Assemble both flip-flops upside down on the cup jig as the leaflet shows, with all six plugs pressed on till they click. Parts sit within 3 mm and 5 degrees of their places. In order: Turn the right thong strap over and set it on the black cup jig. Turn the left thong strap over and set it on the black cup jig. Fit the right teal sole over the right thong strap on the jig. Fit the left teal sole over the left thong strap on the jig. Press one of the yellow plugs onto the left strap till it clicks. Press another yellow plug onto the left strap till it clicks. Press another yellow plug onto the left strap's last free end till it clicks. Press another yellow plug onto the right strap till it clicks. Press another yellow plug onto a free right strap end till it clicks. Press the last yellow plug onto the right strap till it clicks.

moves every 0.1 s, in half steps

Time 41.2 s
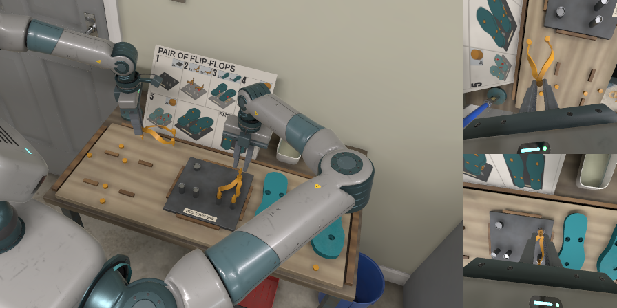C547 R527719443495600501595505470020e569640367 L447717472509600502503502400016e359629457

R483436493500518540500 L523458474506524462500
R481438494499520544500 L524460476506524460500
R478438491499520544500 L525458472508526461500
R474438488499520544500 L528456471509526459500
R471440485499520544500 L527454467509526459500
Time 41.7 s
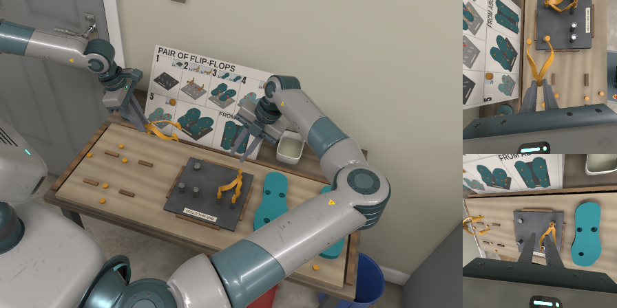C547 R523706441465594503584533456024e575643359 L453708467538593504485510402016e344633454

R471440485499520544500 L528450465507526458500e440528485
R470442482498518546500 L528446463509526459500e446528485
R468442482498518546500 L528446463508526461500e450530486
R467442479498518546500 L529446461508526461500e460530488
R465442479499520544500 L529446461506526460500
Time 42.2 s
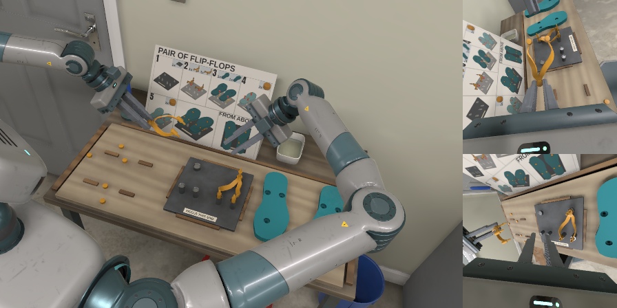C547 R516693438437577509562556445024e580648349 L459697460564577500472523407016e332638450

R463444476501520544500 L528444458507526458500
R464444474501520544500e522530448 L528444458507524458500
R462444474498518546500 L526444458509524459500
R460442473498518546500 L526444458509526459500
R460444473498518546500 L525444460509526459500
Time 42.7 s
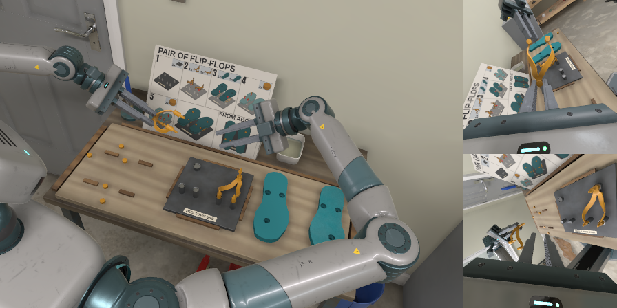C547 R508681433417553519531571437024e585654338 L465686451583555490464539415016e325647448

R463444472499520544500 L525442460509526459500
R465444472499520544500 L524442457507526458500
R465442472498520546500 L522442457507526458500
R467442473500518546500 L519442458507526458500
R466444475500518546500e507536450 L521442458509526459500
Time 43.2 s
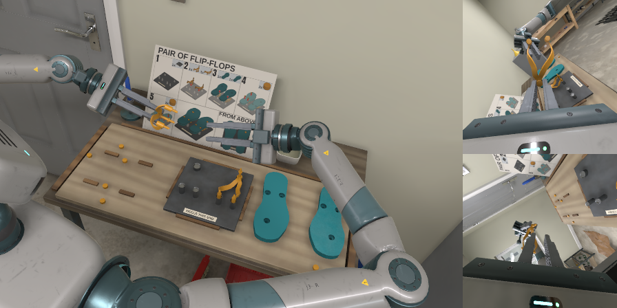C547 R501669427408524532497575434024e589662325 L470673442592529475463555426016e324661448

R465446477501518544500e503540457 L520442456509526459500
R464450482500518542500e500542466 L520444456508526461500
R451464495499512529500e497534497 L514450460507522464500
R443478509e494520527 L512460468505518470500
R452490512501502504500e493508536 L507474479502512480500
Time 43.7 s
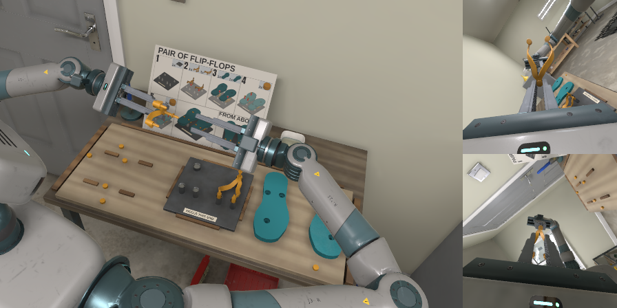C547 R492660425409501542471571436024e589669320 L474662434591506460467569436016e331678449

Re495504524 L503486490501506490500
R492498500
L499496496
hold
hold
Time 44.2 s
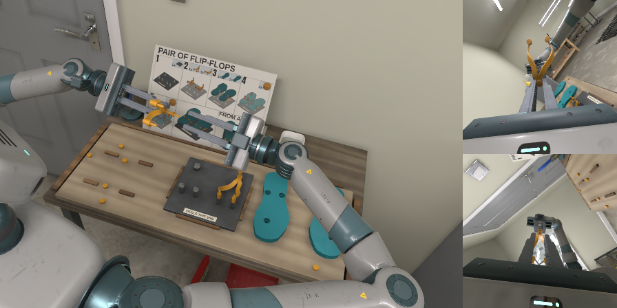C547 R488660426409500542470571436024e588669322 L475661433591502458469571437016e333681449

hold
hold
R498498499 L499500497
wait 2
R483500507501500503500
R467500513
R457500518
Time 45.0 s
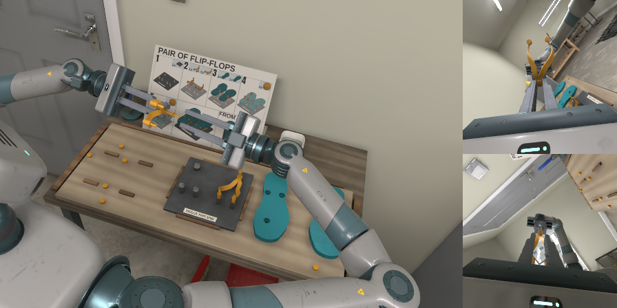C547 R485660428409499542470571436024e588670325 L475661433591502458469571437016e333681449

R459498519502500501500
R472498510
hold
R496498499
R499498497500500500476
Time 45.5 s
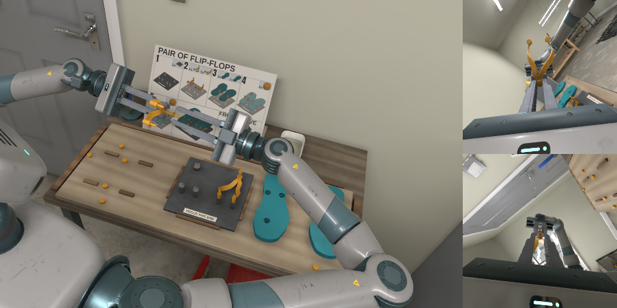C547 R481660430409499542469571437024e587671329 L475661433591502458469571437016e333681449

L499498497
hold
hold
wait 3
L499498497500500500520
hold
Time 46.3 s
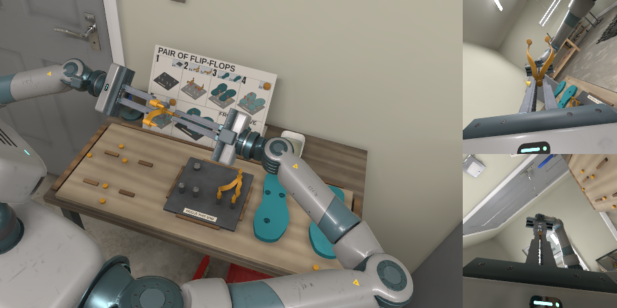C547 R481660430409499542470571436005e587671330 L475661433591502458469571437017e333681449

hold
hold
L494498500
R511502493501498496500e504488495 L476500509
R521508492500496492500e505482491 L457504518501500503500
R521520498500492479500 L452518525501496511500
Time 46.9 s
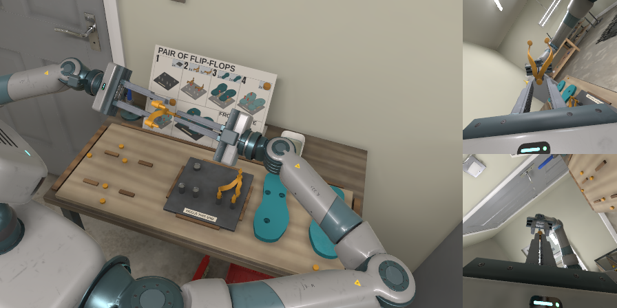C547 R483661429409500541471572437005e587669328 L472661435591503458469571437036e330682447

R513532506501486471500 L457532522502492521500
R504542514501484463500 L468552522503488532500
R500548519500482458500 L473564521503486539494
R500548519501482456500 L473568521503484543500
R502548520501482456500 L473568521503484543500
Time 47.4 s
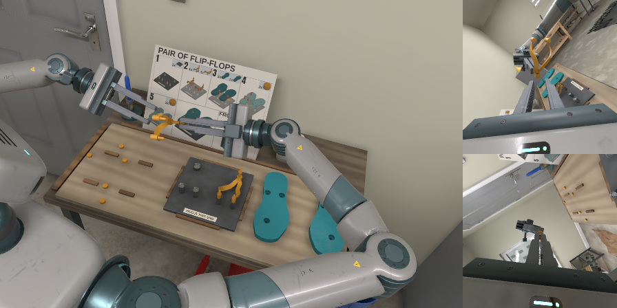C547 R484670432408524530498576436005e586660336 L464672440591523466459563434030e321671445

R505546518501482456500 L471568520503484543500e489432501
R505546518501482456500 L471570520503484543500
R507546519501484456500 L470570522503484543500
R507548519500484458500 L468570522503484545500
R509546519500484458500 L470568522503484543500
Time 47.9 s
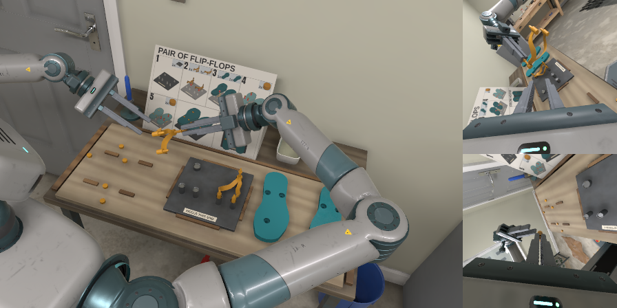C547 R485680437417552519531573438005e581649348 L458688445582552477449550430030e319659445

R509546519500482458500 L469566520505482544500
R509544519501482456500e459450563 L469568520505482544500
R509544519501482456500e456448562 L467566519505484544500e531466520
R511542520501482456500 L467566519503484543500
R511542520501482456500 L466564521503484543500
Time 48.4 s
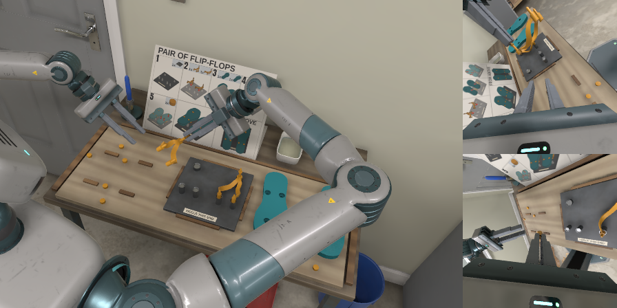C547 R487691442435575509560558445005e573639361 L451703450564576487444534424030e324652448

R512542521501482456500 L466564521503482545500
R511542518500482458500 L467564519503484545500
R513538519502482459500 L467560519503484543500
R514538517502482459500 L467556517503484543500
R514536517503482457500 L468552515503484543500
